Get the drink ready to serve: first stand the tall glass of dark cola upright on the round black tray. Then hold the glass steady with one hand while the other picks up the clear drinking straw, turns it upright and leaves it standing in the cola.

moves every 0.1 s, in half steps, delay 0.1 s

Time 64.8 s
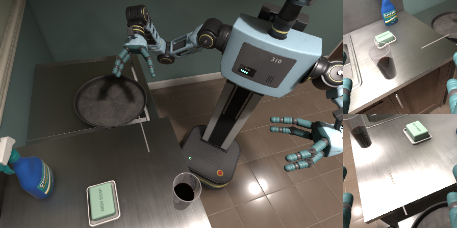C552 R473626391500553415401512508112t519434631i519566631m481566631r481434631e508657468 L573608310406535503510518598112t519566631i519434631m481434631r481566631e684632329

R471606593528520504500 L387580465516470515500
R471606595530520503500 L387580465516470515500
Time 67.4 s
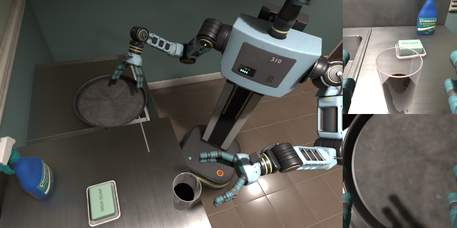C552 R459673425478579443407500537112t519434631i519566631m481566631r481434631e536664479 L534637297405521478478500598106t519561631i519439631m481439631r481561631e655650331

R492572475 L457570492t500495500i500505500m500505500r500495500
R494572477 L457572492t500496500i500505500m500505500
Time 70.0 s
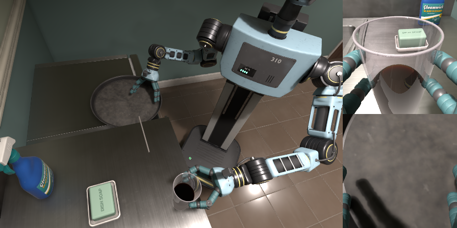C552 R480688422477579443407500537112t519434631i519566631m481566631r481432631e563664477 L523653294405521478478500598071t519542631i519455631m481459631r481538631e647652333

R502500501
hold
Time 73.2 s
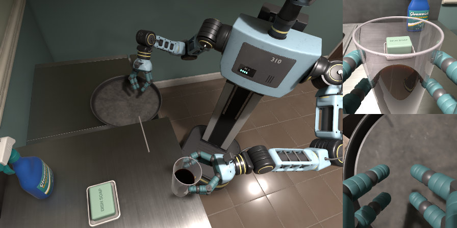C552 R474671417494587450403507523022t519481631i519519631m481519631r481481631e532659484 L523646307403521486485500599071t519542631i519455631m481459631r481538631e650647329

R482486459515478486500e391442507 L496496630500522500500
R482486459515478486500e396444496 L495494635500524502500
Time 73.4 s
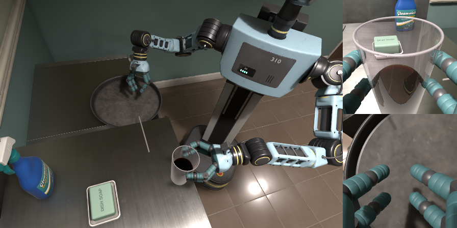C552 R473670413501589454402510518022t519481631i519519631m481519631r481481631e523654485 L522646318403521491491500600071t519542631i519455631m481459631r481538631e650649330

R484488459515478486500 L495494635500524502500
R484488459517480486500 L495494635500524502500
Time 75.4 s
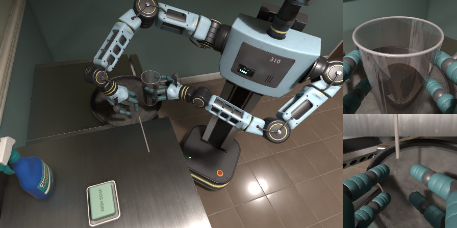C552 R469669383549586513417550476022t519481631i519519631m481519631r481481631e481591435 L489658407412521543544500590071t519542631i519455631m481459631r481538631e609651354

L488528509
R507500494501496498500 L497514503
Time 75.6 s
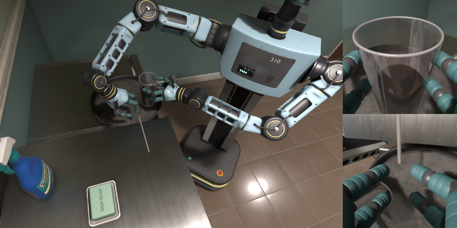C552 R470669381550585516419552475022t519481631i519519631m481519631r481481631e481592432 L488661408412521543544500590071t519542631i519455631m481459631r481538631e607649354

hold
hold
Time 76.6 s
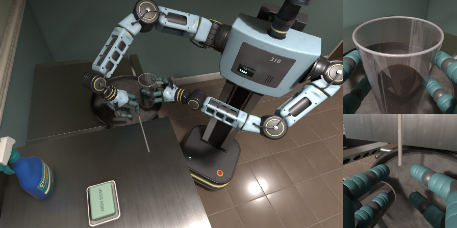C552 R470669381550585516419553474022t519481631i519519631m481519631r481481631e481592431 L488661408412521543544500590071t519542631i519455631m481459631r481538631e607649355

hold
L504506501
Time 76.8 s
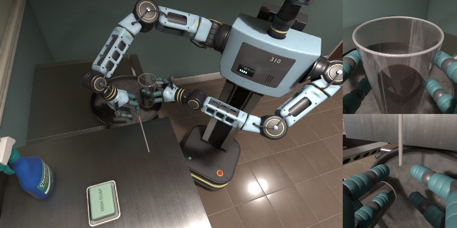C552 R470669381550585516419553474022t519481631i519519631m481519631r481481631e481592431 L488661408412521543544500590071t519542631i519455631m481459631r481538631e607649355

L504514501
L504522501
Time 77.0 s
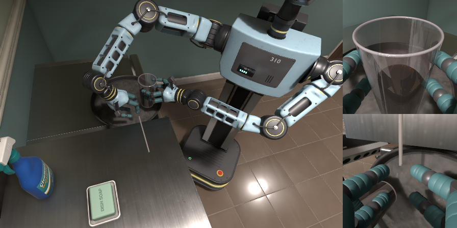C552 R470669381550585516419553474022t519481631i519519631m481519631r481481631e481592431 L488662408412521543544500590071t519542631i519455631m481459631r481538631e607649355

L504524501
L504526501
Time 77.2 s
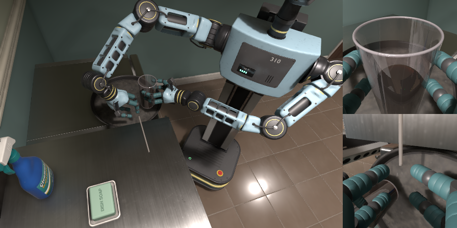C552 R470669381550585516419553474022t519481631i519519631m481519631r481481631e481592431 L488665408412521543544500590071t519542631i519455631m481459631r481538631e607649355

L504522501
L504516501
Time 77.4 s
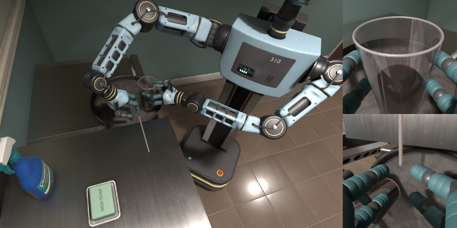C552 R470669381550585516419553474022t519481631i519519631m481519631r481481631e481592431 L488667408412521543544500590071t519542631i519455631m481459631r481538631e607650355

hold
hold
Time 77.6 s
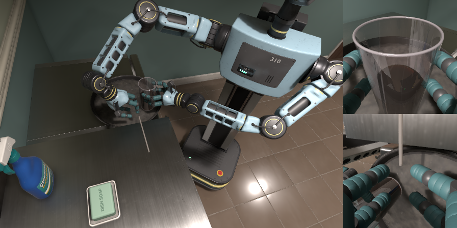C552 R470669381550585516419553474022t519481631i519519631m481519631r481481631e481592431 L488667408412521543544500590071t519542631i519455631m481459631r481538631e607650355

hold
hold
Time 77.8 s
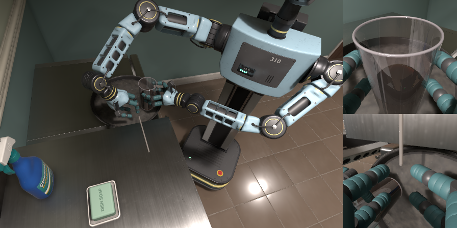C552 R470669381550585516419553474022t519481631i519519631m481519631r481481631e481592431 L488667408412521543544500590071t519542631i519455631m481459631r481538631e607650355

R509512502
R515524505
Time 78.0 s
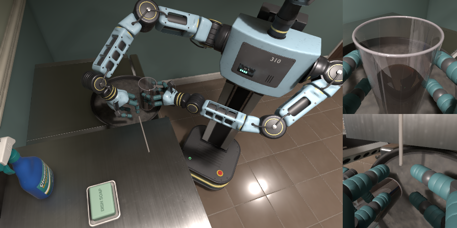C552 R470670381550585516419553474022t519481631i519519631m481519631r481481631e481592431 L488667408412521543544500590071t519541631i519455631m481459631r481538631e607650355

R522534507
R524538507
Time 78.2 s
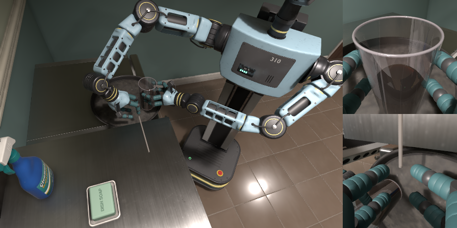C552 R472672382550585516419553474022t519481631i519519631m481519631r481481631e481592431 L488667408412520543544500590071t519541631i519455631m481459631r481538631e607650355

R525538509
R522536507
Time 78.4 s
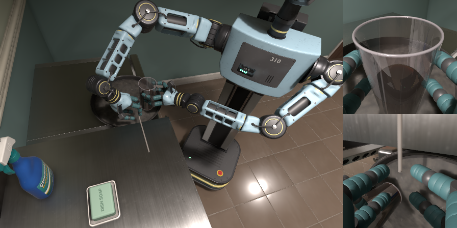C552 R473676382550585516419553474022t519481631i519519631m481519631r481481631e481593432 L488667408412520543544500590071t519541631i519455631m481459631r481538631e607650355

R518526506
R511514504
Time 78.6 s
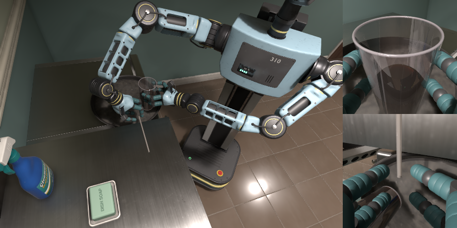C552 R475678383550585516419553474022t519481631i519519631m481519631r481481631e481594432 L488667408412520543544500590071t519541631i519455631m481459631r481538631e607650355

hold
hold
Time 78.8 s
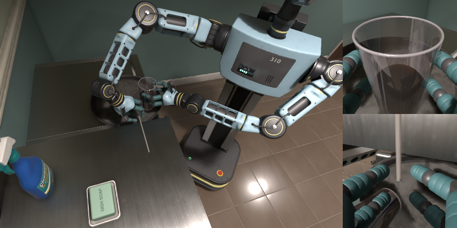C552 R475679383550585516419553474022t519481631i519519631m481519631r481481631e481594432 L488667408412520543544500590071t519541631i519455631m481459631r481538631e607650355

hold
Rt500506500i500495500m500494500r500505500
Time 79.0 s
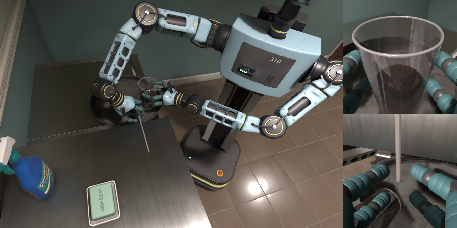C552 R475679383550585516419553474022t519481631i519519631m481519631r481481631e481594432 L488667408412520543544500590071t519541631i519455631m481459631r481538631e607650355

hold
Rm500494500
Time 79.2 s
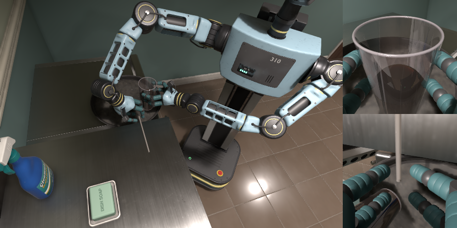C552 R475679383550585516419553474015t519485631i519516631m481515631r481484631e481594432 L488667408412520543544500590071t519541631i519455631m481459631r481538631e607650355

Rt500506500i500495500m500494500r500505500
Rt500506500i500495500m500494500r500505500
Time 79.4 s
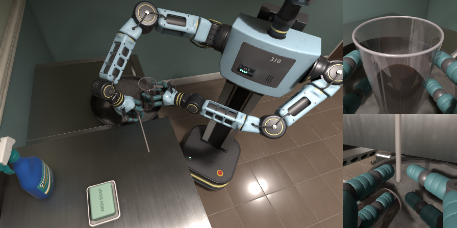C552 R475679383550585516419553474010t519488631i519514631m481512631r481486631e481594432 L488667408412520543544500590071t519541631i519455631m481459631r481538631e607650355

Rt500506500i500495500m500494500r500505500
Rt500506500i500495500m500494500r500505500
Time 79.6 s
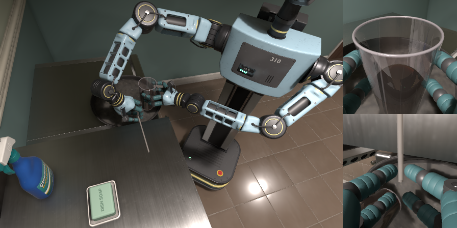C552 R475679383550585516419553474004t519492631i519512631m481509631r481489631e481594432 L488667408412520543544500590071t519541631i519455631m481459631r481538631e607650355

Rt500501500i500500499r500505500
Ri500500499r500505500
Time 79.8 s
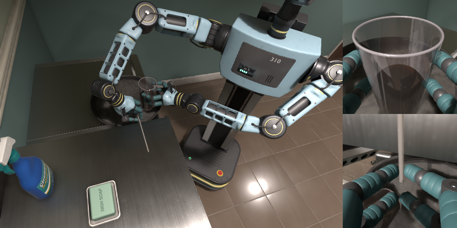C552 R475679383550585516419553474003t519493632i519512632m481506632r481492631e481594432 L488667408412520543544500590071t519541631i519455631m481459631r481538631e607650355

Rt500504498i500495498m500497498r500502499
Rt500507497i500490497m500492496r500506497
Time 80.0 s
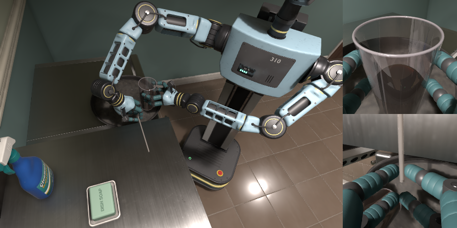C552 R475679383550585516419553474003t519493632i519512631m481506632r481493632e481594432 L488667408412520543544500590071t519541631i519455631m481459631r481538631e607650355

Rt500508497i500489497m500491495r500507496
hold
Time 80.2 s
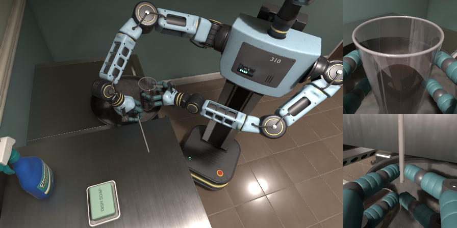C552 R475679383550585516419553474000t519494631i519511631m481505631r481493631e481594432 L488667408412520543544500590071t519541631i519455631m481459631r481538631e607650355

hold
R502476501
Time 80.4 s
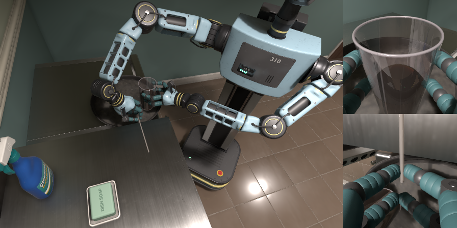C552 R475679383550585516419553474000t519495631i519511631m481505631r481493631e481594432 L488667408412520543544500590071t519541631i519455631m481459631r481538631e607650355

R504452501
R506420501503504497500
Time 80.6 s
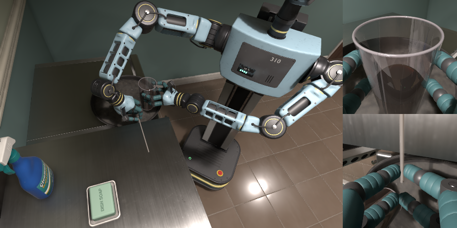C552 R475676383550585516419553474000t519495631i519510631m481505631r481493631e481593433 L487667408412520543544500590071t519542631i519455631m481459631r481538631e607650355

R509396502507510496500
R515388505516518490500
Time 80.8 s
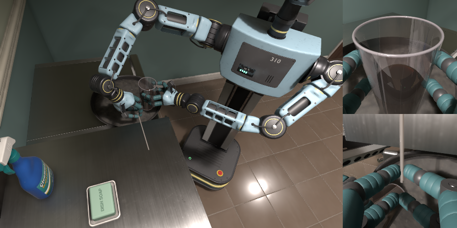C552 R476669383551584516419554476000t519495631i519510631m481505631r481493631e481590435 L488667408412521543544500590071t519541631i519455631m481459631r481538631e607650355

R522392505523524486500
R528400506528530481500
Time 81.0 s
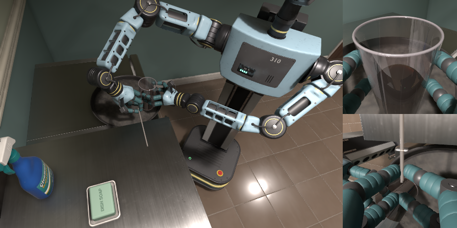C552 R477660383555582517420557484000t519495631i519510631m481505631r481493631e482588437 L488667408412521543544501590071t519541631i519455631m481459631r481538631e607650355

R530406505530532480500
R530410507532534480500
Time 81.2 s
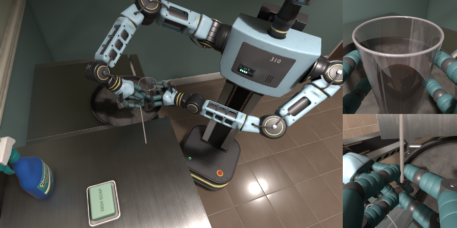C552 R479652383560578518422562496000t519495631i519510631m481505631r481493631e483586437 L488667408412521543544500590071t519541631i519455631m481459631r481538631e607650355

R530412507532534480500
R530412507532534478500
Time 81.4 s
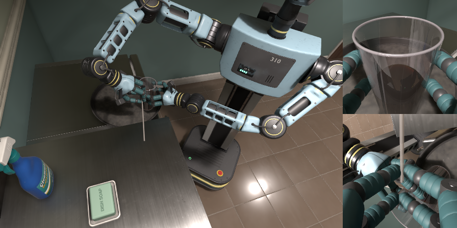C552 R481645384566573519425566509000t519495631i519510631m481505631r481493631e483584437 L488667408412521543544500590071t519541631i519455631m481459631r481538631e607650355

R530414507532534478500e509480502
R529416508532536478500
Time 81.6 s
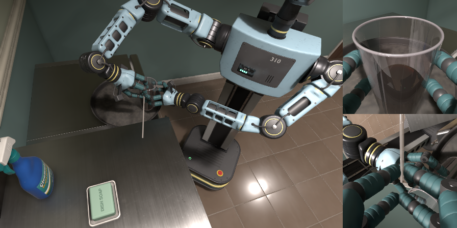C552 R484638384572567518431569521000t519495631i519510631m481505631r481493631e484583438 L488667408412521543544500590071t519541631i519455631m481459631r481538631e607650355

R527418510532536480500
R527422510532534480500
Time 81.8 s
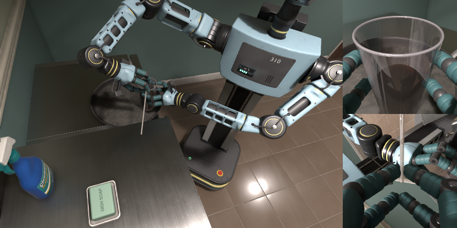C552 R486632385577562516437570534000t519495631i519510631m481505631r481493631e484581439 L488667408412521543544500590071t519541631i519455631m481459631r481538631e607650355

R526428512532534480500
R524434515532534478500
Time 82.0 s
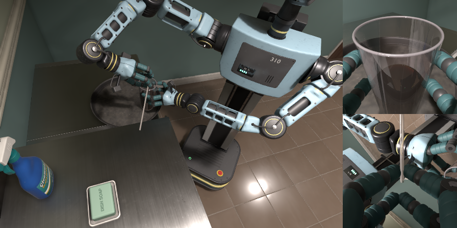C552 R488626386582556514445569546000t519495631i519510631m481505631r481493631e485580441 L488667408412521543544500590071t519541631i519455631m481459631r481538631e607650355

R522438515532534478500
R519444518530534479500
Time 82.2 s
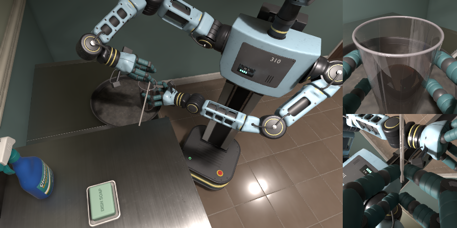C552 R489621387586550510454568557000t519495631i519510631m481505631r481493631e485580444 L488667408412521543544500590071t519541631i519455631m481459631r481538631e607650355

R517448519530534480500
R515452521530534480500
